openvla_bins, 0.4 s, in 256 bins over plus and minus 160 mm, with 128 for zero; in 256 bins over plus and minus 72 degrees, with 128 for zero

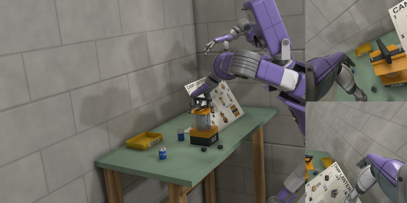R 348 -248 1966, -24 94 23, -97 -24 -3, 96, tips 15 -12 123, 21 106 124, 4 106 125, -13 107 122. L 221 44 1646, 10 97 24, 95 -2 -32, 63, tips 15 6 124, 15 -100 125, 6 -43 74, -10 -40 66. Base. Camera 643, -11 -97 -23

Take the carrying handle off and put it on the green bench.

128 128 128 128 128 128 255 128 128 128 128 128 128 128 128 128 128 128 128 130 70 160 129 145 132 168 128 128 128 128 128 128 128 128 128 128 128 128 128 128 128
